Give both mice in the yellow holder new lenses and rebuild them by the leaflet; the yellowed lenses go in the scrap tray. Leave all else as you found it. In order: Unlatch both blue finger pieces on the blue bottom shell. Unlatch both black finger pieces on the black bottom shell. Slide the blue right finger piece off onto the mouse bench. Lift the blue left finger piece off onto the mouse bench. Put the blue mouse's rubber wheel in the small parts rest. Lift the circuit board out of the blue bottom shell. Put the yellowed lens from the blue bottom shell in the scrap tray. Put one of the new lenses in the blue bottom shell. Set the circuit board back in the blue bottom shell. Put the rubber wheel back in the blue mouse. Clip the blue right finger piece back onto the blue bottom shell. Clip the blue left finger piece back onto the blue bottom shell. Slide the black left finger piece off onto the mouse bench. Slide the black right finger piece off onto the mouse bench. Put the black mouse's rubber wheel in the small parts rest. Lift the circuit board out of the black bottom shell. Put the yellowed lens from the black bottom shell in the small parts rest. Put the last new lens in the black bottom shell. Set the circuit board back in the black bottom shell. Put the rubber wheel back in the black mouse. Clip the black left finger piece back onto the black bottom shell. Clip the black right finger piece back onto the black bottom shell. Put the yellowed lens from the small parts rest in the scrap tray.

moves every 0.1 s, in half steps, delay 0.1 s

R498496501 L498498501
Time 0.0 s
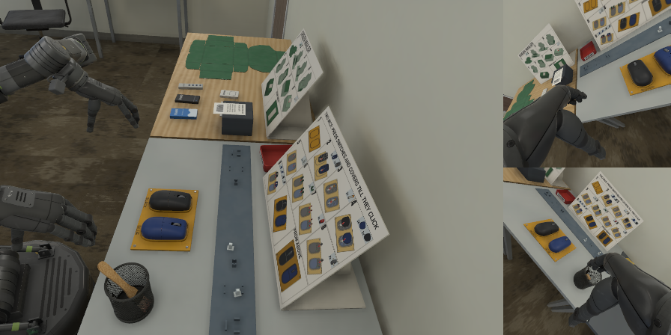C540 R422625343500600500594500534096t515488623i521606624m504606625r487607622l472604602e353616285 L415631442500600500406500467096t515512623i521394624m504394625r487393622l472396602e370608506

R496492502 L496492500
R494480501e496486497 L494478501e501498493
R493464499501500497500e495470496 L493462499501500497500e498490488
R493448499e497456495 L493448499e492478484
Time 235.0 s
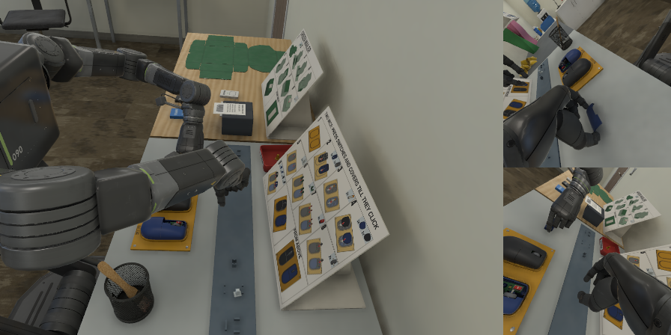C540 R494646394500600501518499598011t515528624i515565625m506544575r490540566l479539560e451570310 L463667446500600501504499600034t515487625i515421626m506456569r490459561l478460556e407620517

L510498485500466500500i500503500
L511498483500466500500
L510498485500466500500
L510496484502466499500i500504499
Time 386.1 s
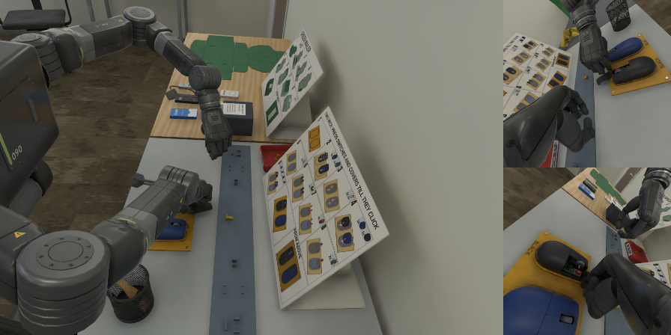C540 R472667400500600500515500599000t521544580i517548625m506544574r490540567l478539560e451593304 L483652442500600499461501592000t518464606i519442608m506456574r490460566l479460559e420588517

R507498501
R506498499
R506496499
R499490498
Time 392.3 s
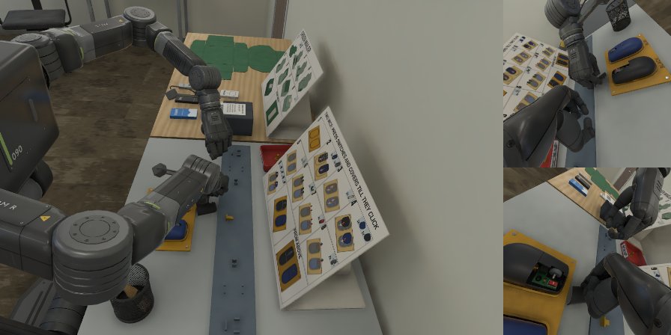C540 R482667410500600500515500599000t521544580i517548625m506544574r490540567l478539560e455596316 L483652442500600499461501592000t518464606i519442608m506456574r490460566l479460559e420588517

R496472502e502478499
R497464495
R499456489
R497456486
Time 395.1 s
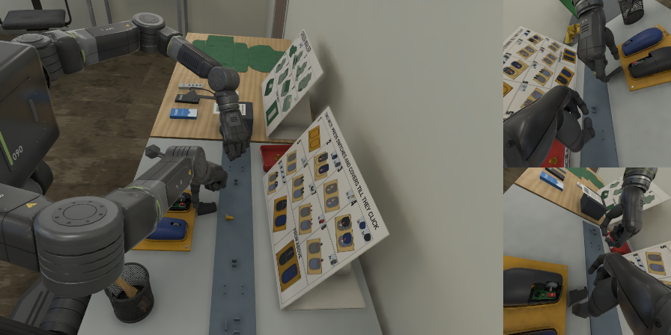C540 R480659408497600501547500588042t515504624i516579611m506544574r490540567l478539560e454585313 L497652442500600499461501592000t518464606i519442608m506456574r490460566l479460559e428590510

R491506496500540504500t500510485i501490497
R493506495500542504500t500511484i500494499
R493506495500542504500t501510489i501495500 L499498498
R494506497502542504500t501509495i500496500
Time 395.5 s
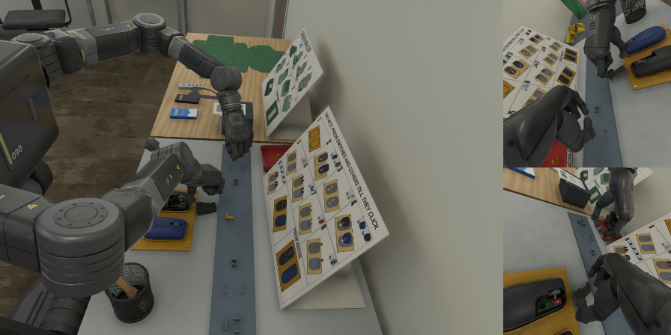C540 R479661408494600503570502572025t516517608i517569608m506544574r490540567l478539560e454588313 L497652442500600499461501592000t518464606i519442608m506456574r490460566l479460559e429590510

R494506497499540503500t501510498
R494506497499540503500t500501499i500497499r500501499
R494504497500540504500t500506498i501491496m500500498r500500498l501501498e505510518
R493504495502540504500t500499500i500501500m500500501r499500500l501500500
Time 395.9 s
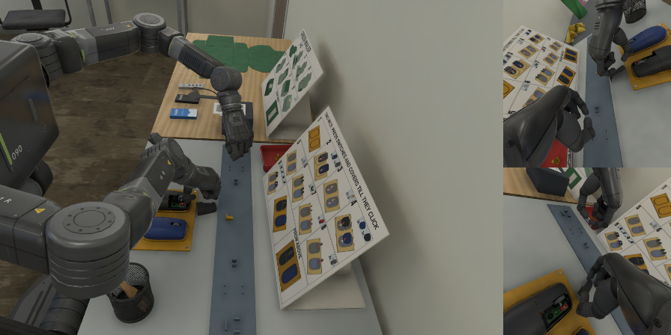C540 R478662407493600504585504553016t517523606i517566607m506544574r490540566l478539559e455591315 L498652442500600499461501592000t518464606i519442608m506456574r490460566l479460559e429590510

R495506494501536502500t501503500i500503501m500500501r500500501
R493512495499530503500r500500501l500500501
R495510496499520503500
hold
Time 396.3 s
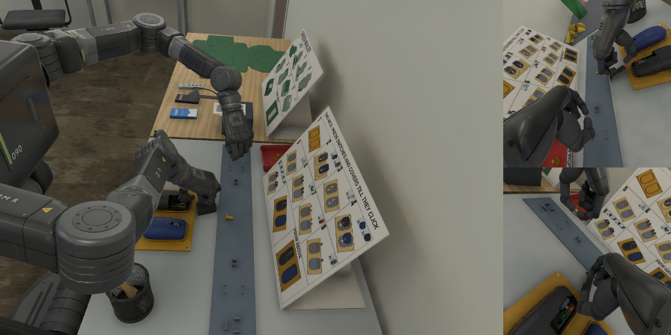C540 R477664407492599506595506532013t517527606i518567607m506544574r490540566l479539559e456594318 L498652442500600499461501592000t518464606i519442608m506456574r490460566l479460559e429590510

hold
hold
R497506499500498500500
R497516499502496499500
R496520497
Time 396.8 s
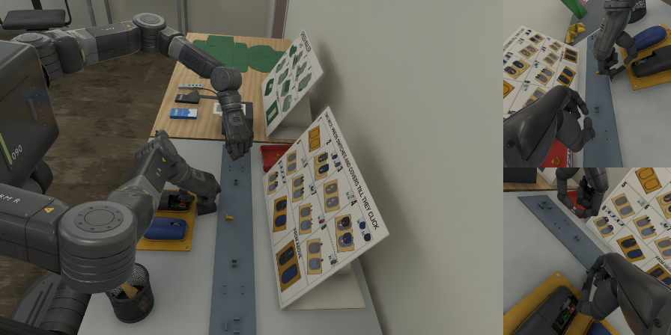C540 R477665407492599506595506530013t517527606i518567607m506544574r490540566l479539559e456595319 L498652442500600499461501592000t518464606i519442608m506456574r490460566l479460559e429590510

R498514496
R499506498
Re503494505
hold
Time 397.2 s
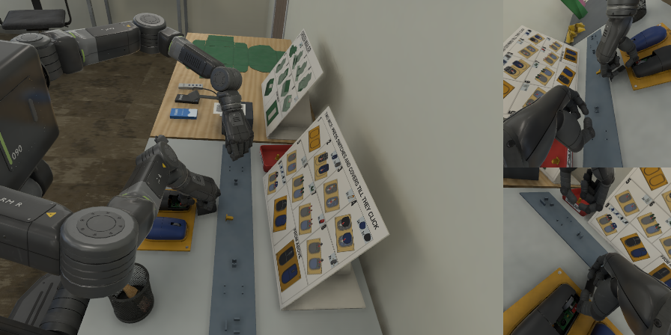C540 R477668407492599507595505532013t517527606i518567607m506544574r490540566l479539559e456597318 L498652442500600499461501592000t518464606i519442608m506456574r490460566l479460559e429591510

hold
hold
hold
hold
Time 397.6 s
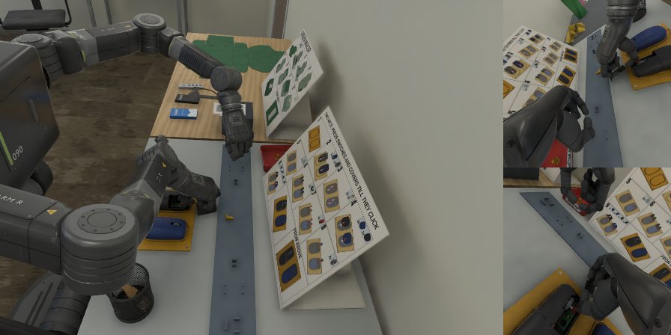C540 R477668407492599507595505532013t517527606i518567607m506544574r490540566l479539559e456596319 L498652442500600499460501592000t518464606i519442608m506456574r490460566l479460559e429591510

hold
R498498496
R498498496498500501500t500503499i500497499m500500498r500500498l500500499
R498498496t500502500i500498500m500500499r499500500l501500500
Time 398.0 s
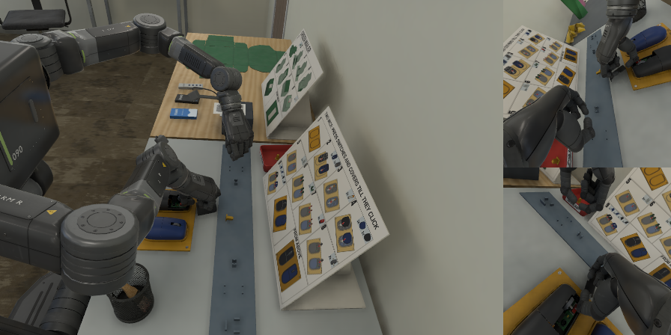C540 R477668407492599507595505532013t517527606i518567607m506544574r490540566l479539559e456596318 L498652442500600499461501592000t518464606i519442608m506456574r490460566l479460559e429591510

R498498496t500501500i500499500r500501500l501500500
Rt500503499i500497499m500500498r500501498l500500498
Rt500499500i500500501m500500501r501500500l500500501
Rt500501500i500498500m500499500r500500499l500500499
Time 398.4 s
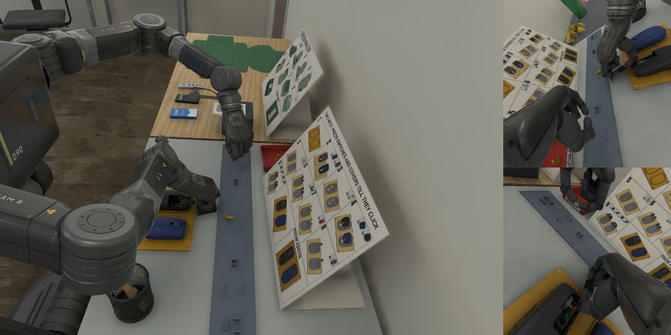C540 R477668406492599506595506532010t518529606i518565607m506544573r490541565l479539559e456596318 L498652442500600499461501592000t518464606i519442608m506456574r490460566l479460559e429591510

Rt500502500i500497499m500500497r500500497l500501498
Rt500500501i500499500m500500501r500500501l500500501
Ri500501501r500500502l500500502
Rm500500502l500500502
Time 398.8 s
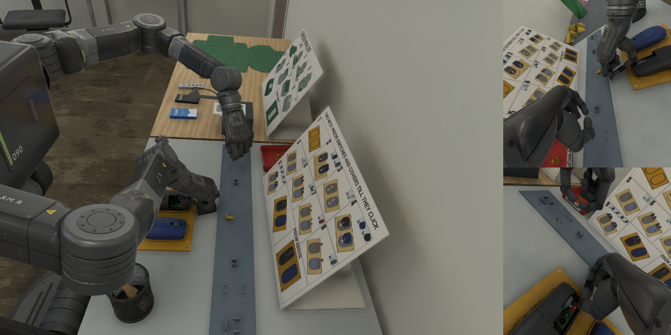C540 R477668406492599506595506532007t517531606i518562607m506543571r490540563l479539558e456596318 L498652442500600499461501592000t518464606i519442608m506456574r490460566l479460559e429591510

Rm500501501
hold
R499498498m500500501
hold
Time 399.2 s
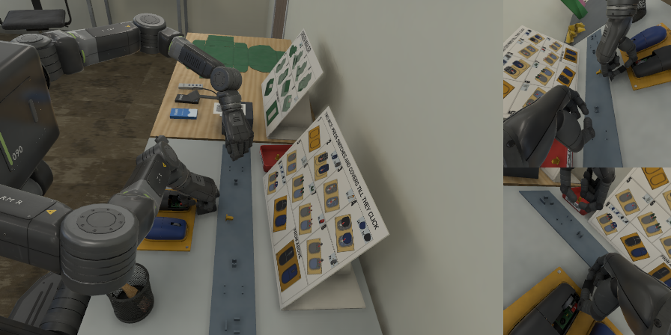C540 R477668406492599506595506532009t517530606i518564608m506544574r490541566l478539560e456596318 L498652442500600499461501592000t518464606i519442608m506456574r490460566l479460559e429591510

hold
R498496496
R500496496
R500496496
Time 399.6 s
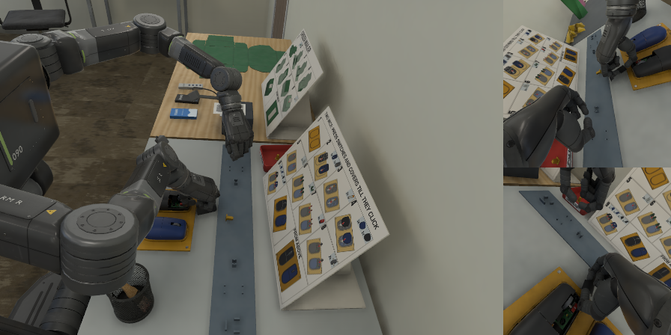C540 R477668406492599506595506532009t517530606i518564608m506543574r490541566l478539560e456596318 L498652442500600499461501592000t518464606i519442608m506456574r490460566l479460559e429591510

R500496496
R500494496
R498492496
R498492496
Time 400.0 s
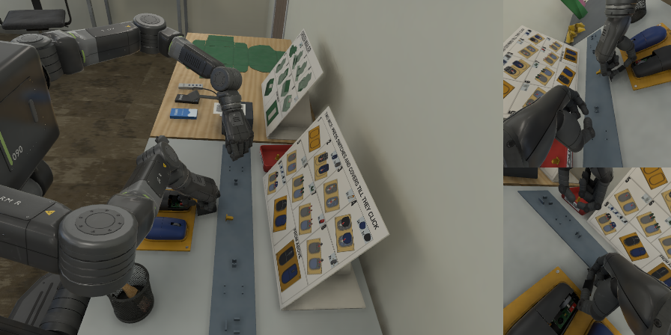C540 R477668406492599506595506532009t517530606i518564608m506543574r490541566l478539560e456596318 L498652442500600499461501592000t518464606i519442608m506456574r490460566l479460559e429591510

R497490499
R497488499
R496486502
R496488505
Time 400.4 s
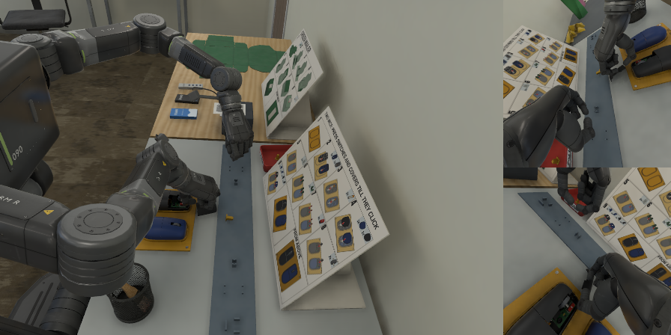C540 R477666406492599506595506532009t517530606i518564608m506543574r490541566l478539560e456595318 L498652442500600499461501592000t518464606i519442608m506456574r490460566l479460559e429591510

R496490505
hold
hold
hold
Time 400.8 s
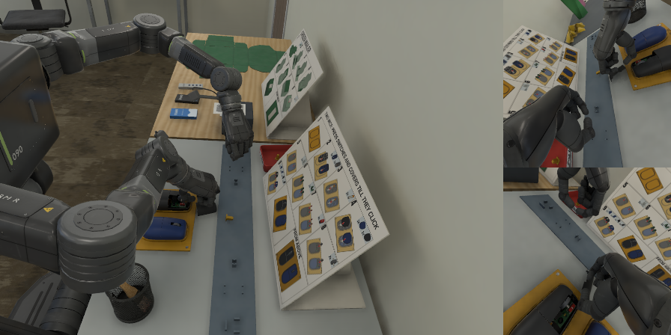C540 R477664406492599506595506532009t517530606i518564608m506543574r490541566l478539560e456594318 L498652442500600499461501592000t518464606i519442608m506456574r490460566l479460559e429591510

R500498500503498501500t500497500i500503500
R500500500505496502500
R500508500
R499514498
